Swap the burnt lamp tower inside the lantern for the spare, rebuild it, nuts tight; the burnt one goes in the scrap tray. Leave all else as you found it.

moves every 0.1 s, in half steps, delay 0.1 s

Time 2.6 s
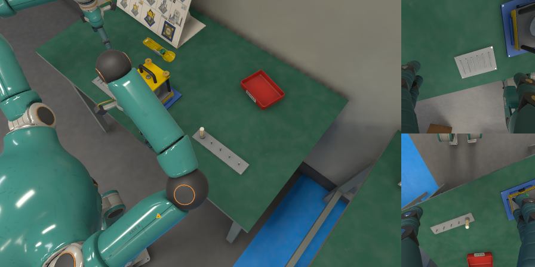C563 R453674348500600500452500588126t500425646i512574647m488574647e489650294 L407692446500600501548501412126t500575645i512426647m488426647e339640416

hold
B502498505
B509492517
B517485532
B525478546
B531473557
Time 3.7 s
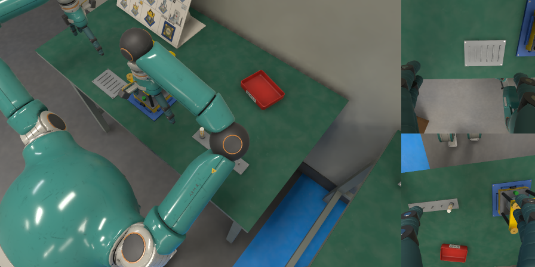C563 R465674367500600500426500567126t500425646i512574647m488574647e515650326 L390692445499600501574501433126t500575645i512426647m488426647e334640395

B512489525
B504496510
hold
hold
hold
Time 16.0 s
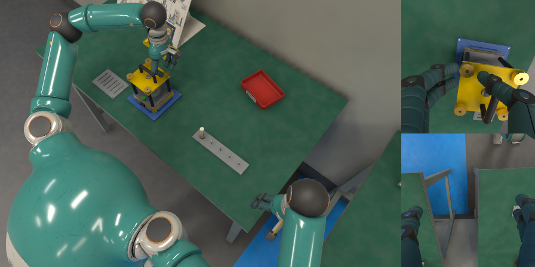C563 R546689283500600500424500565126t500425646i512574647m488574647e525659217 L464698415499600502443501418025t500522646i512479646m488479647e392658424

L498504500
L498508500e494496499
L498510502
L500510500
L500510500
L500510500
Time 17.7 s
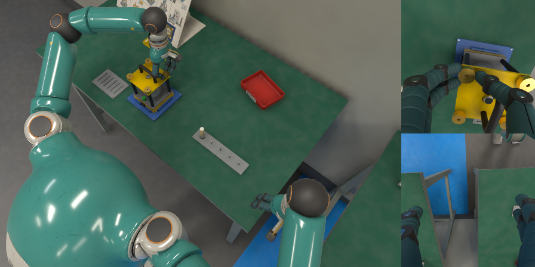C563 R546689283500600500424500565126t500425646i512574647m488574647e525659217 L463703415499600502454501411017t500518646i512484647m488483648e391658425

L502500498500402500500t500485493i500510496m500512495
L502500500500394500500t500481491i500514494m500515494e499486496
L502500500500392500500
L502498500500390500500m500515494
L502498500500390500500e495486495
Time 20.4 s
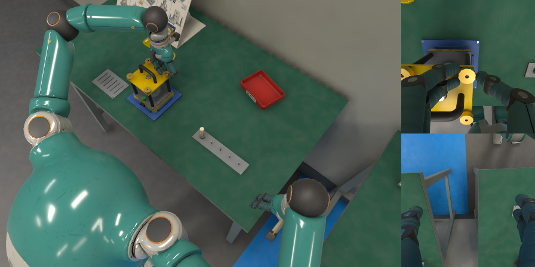C563 R546689283500600500424500565126t500425646i512574647m488574647e525658217 L464703415499600501557501418021t500519645i512481646m488481646e390655424

L498502500502608500500t500501500i500499500m500499500
L498502500500610500500e497510504
L498500502500610500500
L498498502500602500500t500501500
L498500500500564500500
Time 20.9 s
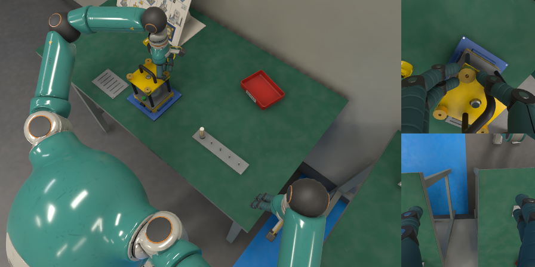C563 R546689283500600500424500565126t500425646i512574647m488574647e525658217 L463703415500600502459501409023t500520645i512480646m488480646e391659425

L500502500500522500500t500501500
hold
Lt500501501
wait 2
Lt500499499
Lt500491497i500506499m500506499
Lt500496500i500502501m500502501
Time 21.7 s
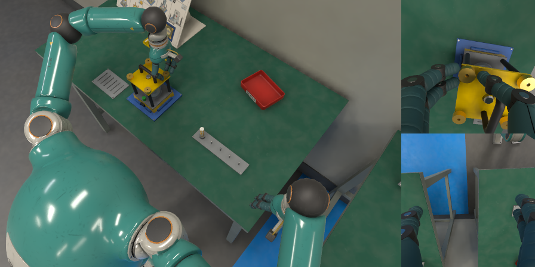C563 R546689283500600500424500565126t500425646i512574647m488574647e525658217 L463703415499600502443501418024t500521645i512480646m488480646e391659425

L500500498500492500500t500493498i500505499m500505499
L502500498500458500500t500484493i500512495m500512495
L502500498500424500500t500474486i500521491m500520491e501488496
L504498501500402500500t500477488i500518492m500518492
L504498501500394500500t500477489i500518493m500519493
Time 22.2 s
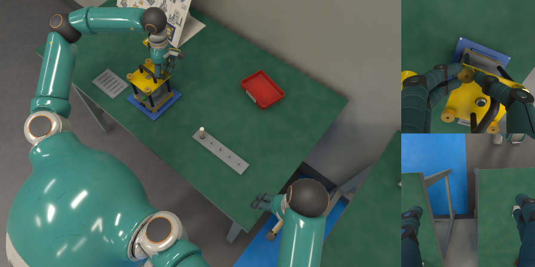C563 R546689283500600500424500565126t500425646i512574647m488574647e525658217 L464703415499600502488502401014t500515644i512484645m488484645e391658424

L502498500500390500500e499484494
L502498500500390500500m500519492
L500500502500390500500t500482491
L500506500498390502500t500488494i500513495m500514494
L500506500498390502500t500492497i500510497m500511496e499488496
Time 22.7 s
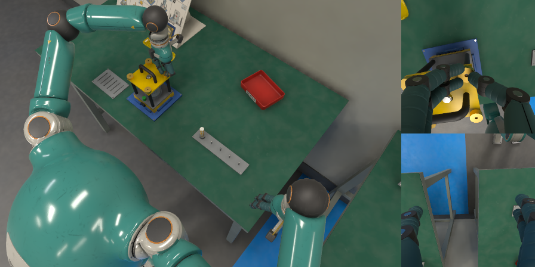C563 R546689283500600500424500565126t500425646i512574647m488574647e525659217 L464702416499600501580501439005t500509641i512487645m488486645e391654423

L500506500500398502500t500495498i500507497m500508497
L500506498500436502500t500497499i500505498m500506498
L500506498500478500500t500499500i500503499m500504499
Lt500501501i500501499m500502499
Lt500502502i500501500m500501500
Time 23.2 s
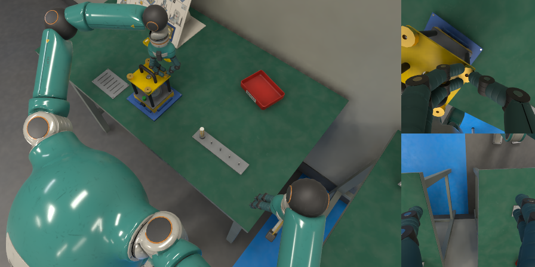C563 R546689283500600500424500565126t500425646i512574647m488574647e525659217 L464702416500600501599500485005t500509642i512487645m488486645e390652422

L500500500500500500500t500503502i500499500
Lm500501500
Lt500502501i500501500m500502500
Lt500501501
L500500500500500500500m500502500
hold
Li500502500m500503499
Lt500502500i500501500m500502499
hold
L502504500t500503501i500499500m500500499
L500510498500502502500t500506502i500496501m500497501
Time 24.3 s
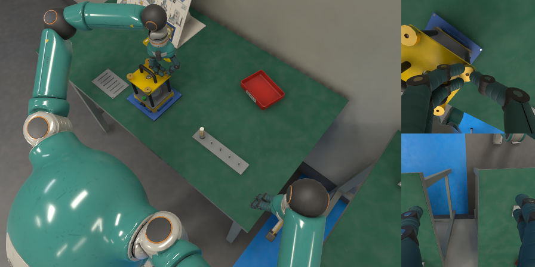C563 R546689283500600500424500565126t500425646i512574647m488574647e525659217 L464701416500600501599500485007t500511643i512487645m488487645e390652422

L500510498500528502500t500509502i500493501m500494501
L500510498500566502500t500511502i500493501m500493501
L500510498500592502500t500512503i500494501
L499508496500606502500t500513504i500497500e503512505
L498502498500610500500i500499500e504508503
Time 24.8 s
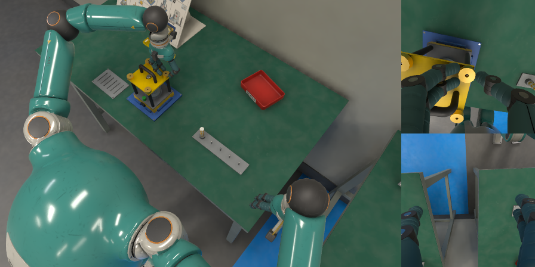C563 R546689283500600500424500565126t500425646i512574647m488574647e525658217 L464703415499600501564502423026t500523646i512480646m488480646e391655423

L498500500500610500500t500501500
L498502500500610500500t500498499
L498500500500610500500t500497499e497510504
L498500500500610500500t500498500
L498498500500610500500
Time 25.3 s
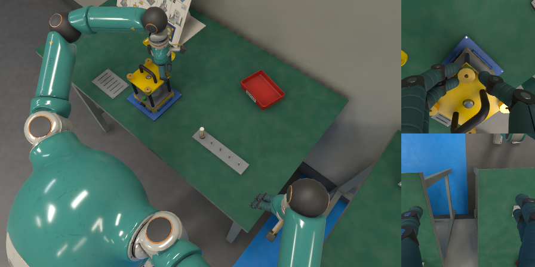C563 R546689283500600500424500565126t500425646i512574647m488574647e525659217 L463703415499600502476501403025t500522645i512480646m488480646e391658425

L498500500500582500500e500506502
L500500502500538500500
hold
L500500500
Lt500499500
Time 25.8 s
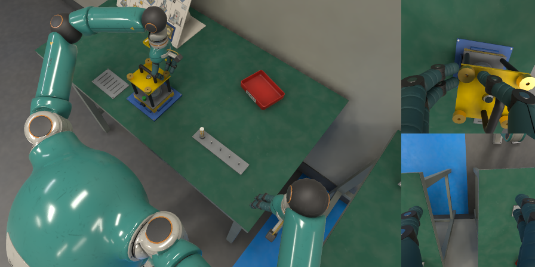C563 R546689283500600500424500565126t500425646i512574647m488574647e525659217 L463703415499600501442501418024t500521646i512480646m488480646e391659425

hold
L500502500t500490497i500507498m500507498
Lt500496500i500504500m500503500
L502500500500498500500t500491497i500506498m500506498
L502500498500474500500t500483492i500513495m500513495
L502500498500436500500t500473485i500521491m500521491
L502500498500408500500t500476487i500518492m500519492
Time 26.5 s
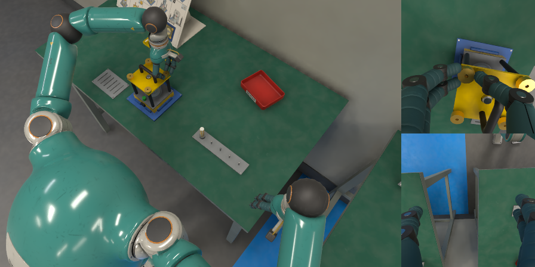C563 R546689283500600500424500565126t500425646i512574647m488574647e525659217 L463703415499600501463501407013t500515644i512484645m488484645e391659425

L502498500500396500500t500477488i500518493m500518493e499486496
L502498500500392500500t500478489
L502498500500390500500m500517493
L502498500500390500500t500479490i500517493m500516494e501484494
L502500502500392500500t500480490
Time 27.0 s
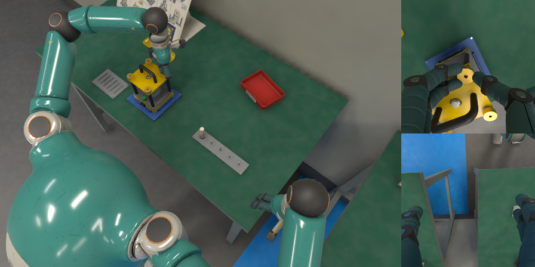C563 R546690283500600500424500565126t500425646i512574647m488574647e525659217 L464703415499600501559502419013t500514643i512484645m488485645e391655424

L500498502500392500500t500481491i500516494m500515494
L500498502500390500500
L500500502498418500500i500515494
L500500500498462500500t500482492m500514495e499490496
hold
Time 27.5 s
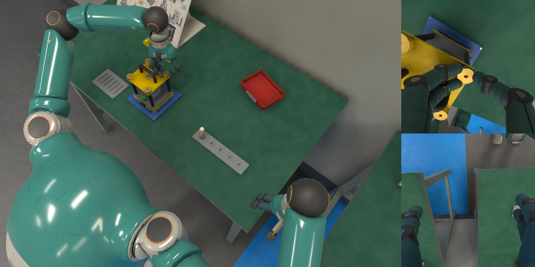C563 R546689283500600500424500565126t500425646i512574647m488574647e525659217 L464703416499600500599501483013t500515644i512484645m488485645e390653423

hold
Lt500483492i500513495m500512495
Lt500492497i500506498m500506498
L500500500500508500500t500501500i500500501m500499500
L500500498500540500500t500502500i500498500m500498500
L498500498502576500500
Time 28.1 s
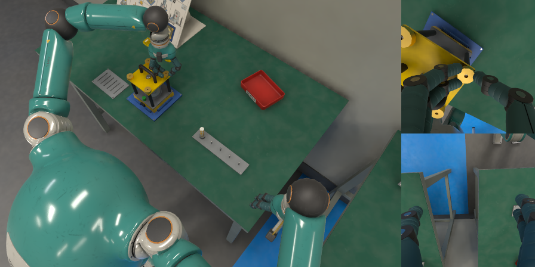C563 R546689283500600500424500565126t500425646i512574647m488574647e525659217 L464703416499600500596501472017t500517644i512483646m488483646e391653423

L498500498502600500500
L498500498500608500500e501510504
L498500500500610500500
L498500500500610498500
L500502500500608500500e499512504
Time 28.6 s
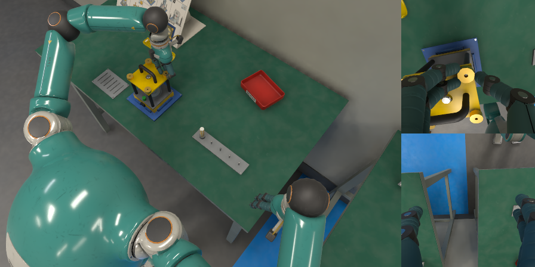C563 R546689283500600500424500565126t500425646i512574647m488574647e525658217 L464703415499600502539502408018t500518644i512482646m488482645e391657424

L498500500500610500500
L498500500500612500500
L498500502500602500500e500506502
L500500500500564500500
L500500500500522500500
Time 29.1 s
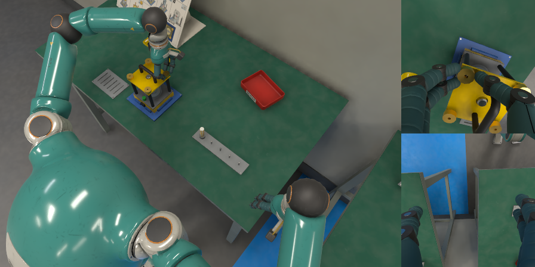C563 R546689283500600500424500565126t500425646i512574647m488574647e525659217 L463703415499600502446501416019t500518644i512482646m488482646e391659425

L500500500
hold
Lt500498500i500502500m500502500
Lt500486495i500511497m500510497
Lt500476489i500519493m500519493
Lt500473486i500521491m500521491
L502500500500492500500i500521491m500521491
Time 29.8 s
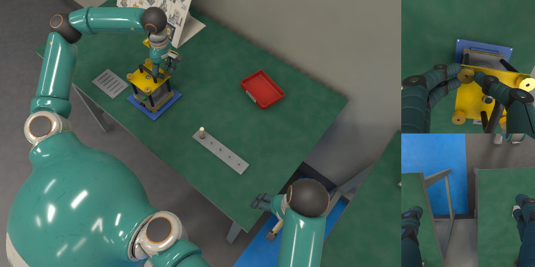C563 R546689283500600500424500565126t500425646i512574647m488574647e525659217 L463703415499600502443501418014t500515644i512484645m488484645e391659425

L502500500500458500500t500476487i500520492m500519492
L502498500500422500500t500478489i500518493m500518493
L502498500500402500500t500480490i500516494m500517494
L502500500500394500500t500481491m500516494e497486495
L502500500500390500500i500515494m500515494
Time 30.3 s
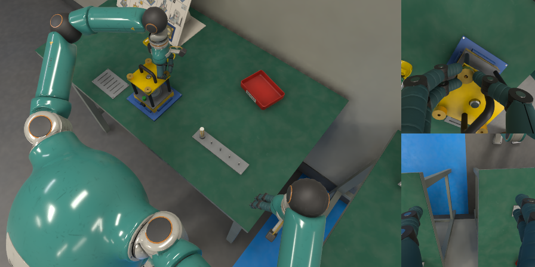C563 R546689283500600500424500565126t500425646i512574647m488574647e525659217 L464703415499600501498501400013t500515644i512484646m488484646e391657424

L502500500500390500500t500482492i500514495m500514495
L502500502500390500500t500483493
L502500502498390500500t500484493m500513495e499488496
L502500502498390500500t500484493i500513495
L500500500500396500500t500485494i500512496m500512496
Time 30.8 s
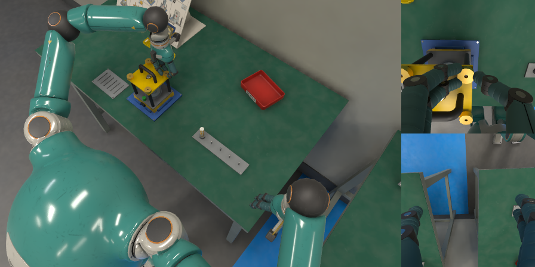C563 R546689283500600500424500565126t500425646i512574647m488574647e525659217 L464703416499600501585501448014t500515644i512484646m488484646e391654423

L500500500500436500500t500486494m500511496
Li500511496
Lt500487494m500510496
hold
Lt500487495
Li500510497
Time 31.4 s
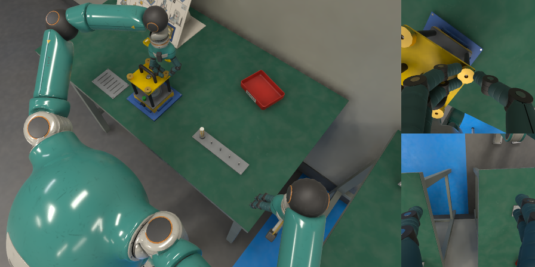C563 R546689283500600500424500565126t500425646i512574647m488574647e525659217 L464703416499600501599501484015t500516645i512483646m488484646e391654423

hold
L500502498m500509497
Lt500488495
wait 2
Lt500494498i500505499m500504499
L500502500500506500500t500499500i500501500m500501500
L500502498500538500500t500502500i500499500m500499500e500500500
L500502498500572500500t500503500i500497500m500497500
L500502500500594500500
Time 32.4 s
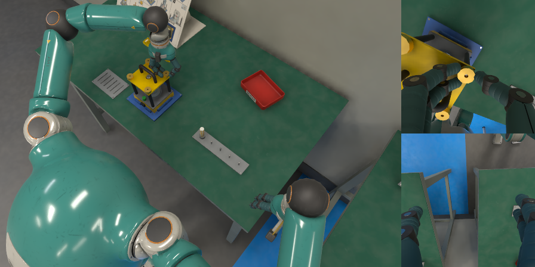C563 R546689283500600500424500565126t500425646i512574647m488574647e525659217 L464703415499600501590501457018t500518645i512481647m488483646e391654423

L500502500500606500500t500501500e499510504
L498500500502608500500i500500499
L498498498502608500500i500501500
L498500500500610500500t500501500i500501500e497510504
L498500500500610500500t500502500i500500501m500499500
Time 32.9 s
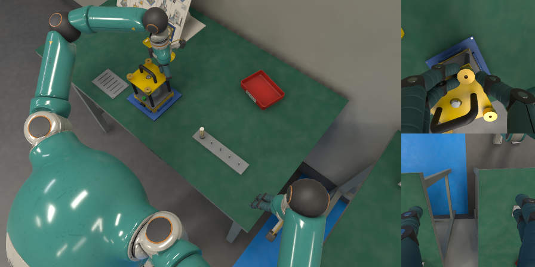C563 R546689283500600500424500565126t500425646i512574647m488574647e525659217 L464703415499600502501502400021t500519645i512481646m488481646e391657424

L498500500500610500500i500499500
L498500500500602500500i500499500
L498500502500564500500
L500500502500524500500
hold
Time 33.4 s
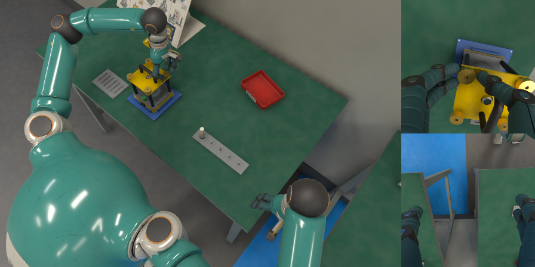C563 R546689283500600500424500565126t500425646i512574647m488574647e525659217 L464703415499600502444501417023t500521645i512480646m488480646e391660425

hold
L500500500500498500500t500497500i500504500m500503500
Li500503499m500502499e498492498
L500498500500498500500t500488496i500510497m500510497
L500498498500492500500t500499500i500501500m500501500
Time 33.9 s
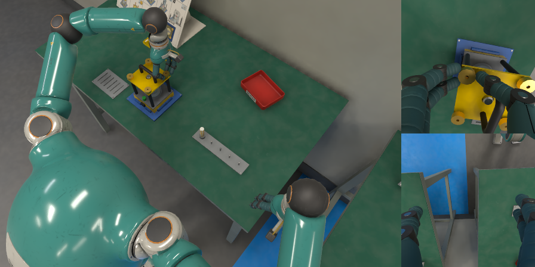C563 R546689283500600500424500565126t500425646i512574647m488574647e525659217 L463703415499600502445501417017t500518645i512483646m488482646e391659425

L500500498500462500500t500489495i500509497m500509497
L502498498500428500500t500479490i500517494m500517494
L502500500500406500500t500475487i500520491m500521491
L502498500500396500500t500478489i500518492m500519492e497486495
L502498500500392500500t500479490i500517493m500517493
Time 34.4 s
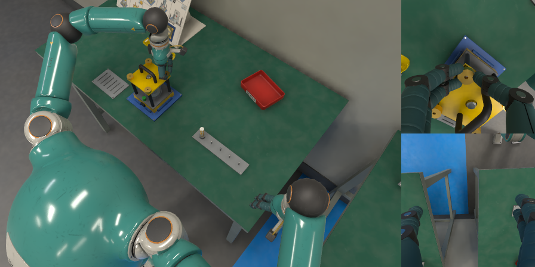C563 R546689283500600500424500565126t500425646i512574647m488574647e525659217 L464703415499600502509502400012t500515644i512486645m488485645e391657424

L502498500500390500500t500481491i500515494m500516494
L502498500498390500500t500482492i500514495m500515495
L500498500498390500500t500483493i500513495m500514495e493484495
L500498500500392500500t500484493
L500500500500398500500t500485493i500512495m500512495
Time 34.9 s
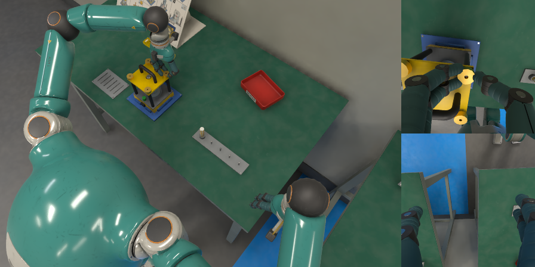C563 R546689283500600500424500565126t500425646i512574647m488574647e525659217 L464703416499600501590501456013t500515644i512486645m488485646e391654423

L500500500500434500500t500487494i500511496m500511496
Lt500488495i500510496m500510496
Li500509497
Lt500489496m500509497
Lt500492497i500506498m500507498
Lt500497499i500502499m500502499
L500500498500506500500t500501500i500499500m500499500
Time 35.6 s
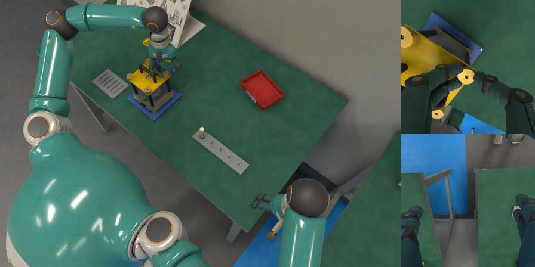C563 R546689283500600500424500565126t500425646i512574647m488574647e525659217 L464703416499600501599501484014t500516644i512485646m488484646e391653423

L500500498500538500500t500502500i500498500m500498500
L500500498500572500500t500502500i500498500m500498500e502506502
L500500498500594500500
L500500500500606500500
L498502500500610500500e497510504
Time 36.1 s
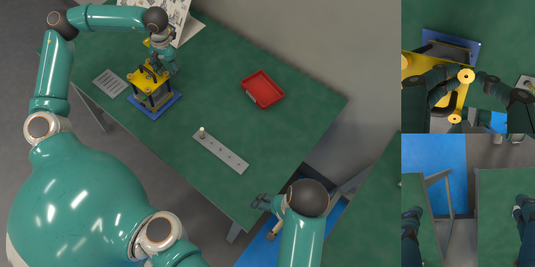C563 R546689283500600500424500565126t500425646i512574647m488574647e525658217 L464703415499600501567502426020t500518645i512481646m488481646e391656424

L498500500500610498500
L498498500500610498500
L498500500502610500500e497510504
L498502500502608500500
L498500500500602500500i500499500
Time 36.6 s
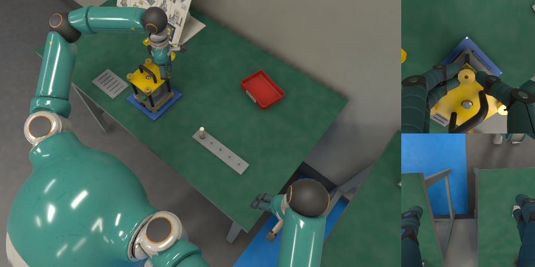C563 R546689283500600500424500565126t500425646i512574647m488574647e525659217 L464703415499600502480502402020t500519645i512482646m488481646e391658425

L498500502500564500500t500501500
L500500502500522500500
L500500500
hold
Lt500498501i500503501m500503501
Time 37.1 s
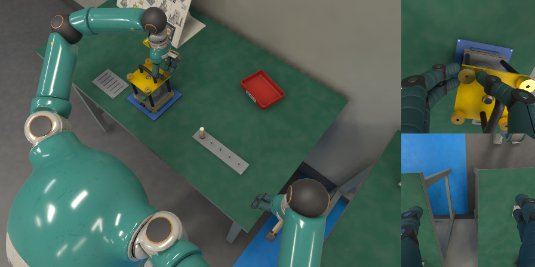C563 R546689283500600500424500565126t500425646i512574647m488574647e525659217 L464703415499600502445501417021t500519645i512481646m488482646e391660425

Lt500495499i500504499m500504499
Lt500498500i500502500m500502500
Lt500492497i500506498m500506498
L500500500500492500500t500483492i500513495m500514495
L500500500500462500500t500477488i500518492m500519492e498492498
L502500500500428500500t500480490i500516493m500517493
L502498500500406500500t500481492i500515495m500516494
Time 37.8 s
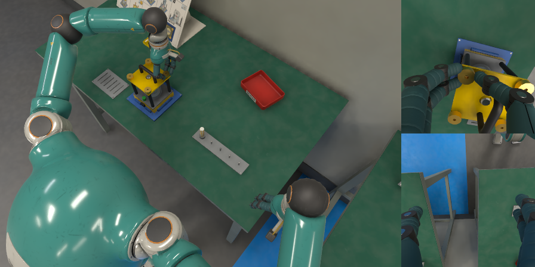C563 R546689283500600500424500565126t500425646i512574647m488574647e525658217 L464703415499600502462501408014t500516644i512484645m488485646e391659425

L502498500500394500500m500515494e497486495
L502498500500392500500
L502498500498390500500t500482492i500514495m500514495
L502500500498390500500t500483493i500513495m500513495e499488496
L502500500500390500500t500485494i500512496m500512496
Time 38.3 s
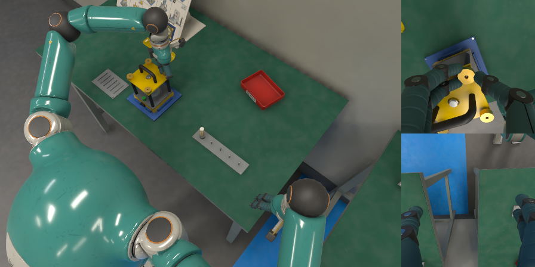C563 R546689283500600500424500565126t500425646i512574647m488574647e525659217 L464703415499600501565501424014t500516644i512484646m488485646e391656424

L502500500500388500500t500487495i500511496m500511496
L502500500500398500500i500510496m500510496e499488496
L500500500500438500500t500488495
L500500498500478500500t500489496i500509497m500509497
Lm500508497
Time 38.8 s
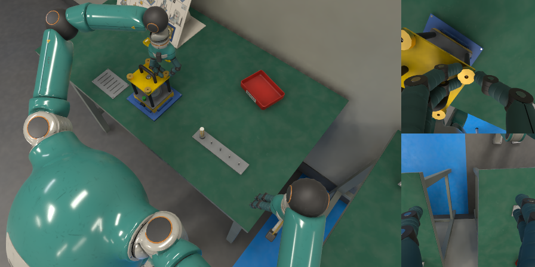C563 R546689283500600500424500565126t500425646i512574647m488574647e525658217 L464703416499600501599501484015t500516645i512484646m488485646e391653423

hold
Lt500492497i500507498m500506498
Lt500497499i500502499m500502499
L500500498498508500500t500501500i500499500m500499500
L500500498500538500500t500502500i500498500m500498500
L500500498500572500500t500503500i500498500m500498500
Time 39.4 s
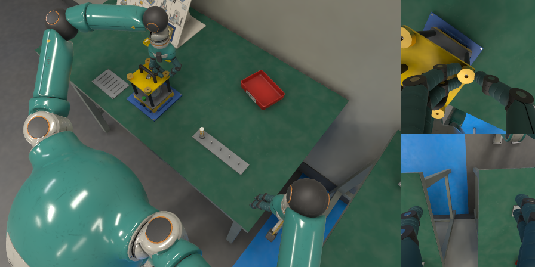C563 R546689283500600500424500565126t500425646i512574647m488574647e525658217 L464703415499600501596501473018t500518645i512481647m488483646e391654423

L500500498500596500500t500502500e502508502
L500500500500606500500
L498500500500608500500
L498500500500610500500e499510504
L498502500500610498500
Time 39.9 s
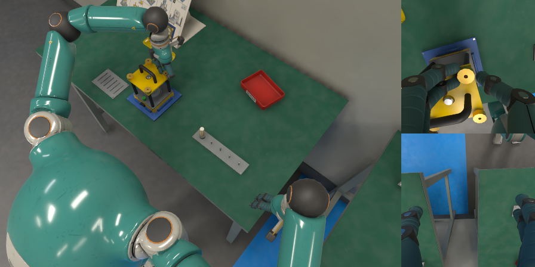C563 R546689283500600500424500565126t500425646i512574647m488574647e525659217 L464703415499600501521501402022t500520645i512480647m488481646e391657424

L498500500500610498500m500499500
L498500500502610500500e497510504
L498500502502604500500
L498500502500564500500t500501500
L500500500500522500500
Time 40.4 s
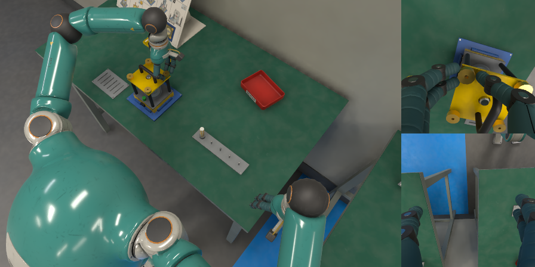C563 R546689283500600500424500565126t500425646i512574647m488574647e525659217 L463703415499600502446501416022t500520645i512480647m488480646e391660425

L500500500i500499500
Lt500501500m500499500
Lt500497500i500504500m500504500
Lt500497499i500503499m500503499
L500500500500498500500t500488496i500510497m500510497
Lt500498499i500502499m500502499
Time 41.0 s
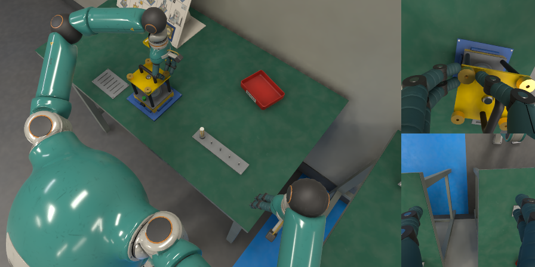C563 R546689283500600500424500565126t500425646i512574647m488574647e525659217 L463703415499600502445501417017t500517644i512483646m488483646e391660425

L500500500500492500500t500491497i500508498m500508498
L500498500500462500500t500484493i500513495m500514495
L502498498498428500500t500481492i500515495m500515495
L502500498498406500500m500514495e499486496
L502498500500396500500t500484493i500513495m500513495
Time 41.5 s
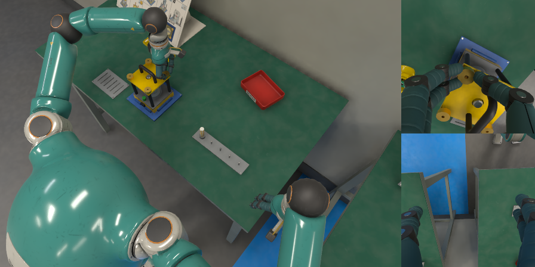C563 R546689283500600500424500565126t500425646i512574647m488574647e525658217 L464703415499600501489501401013t500515644i512485646m488485646e391658425

L502498500500392500500
L502500500500392500500
L502500500500390500500e499484494
L502500500498390500500t500485494m500512496
L502498500498390500500t500486494i500512496m500511496
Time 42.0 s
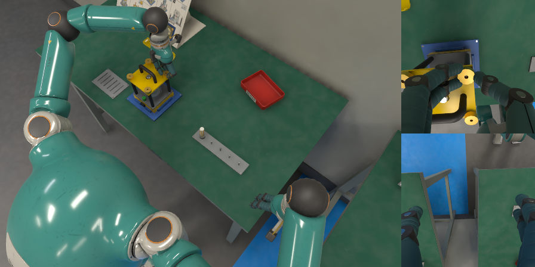C563 R546690283500600500424500565126t500425646i512574647m488574647e525659217 L464703415499600501580501439013t500515644i512485646m488485646e391655423

L502498500500398500500
L500500500500436500500t500487494i500511496m500510496
Lt500488495i500510496m500510497
Lm500509497
Lt500489495
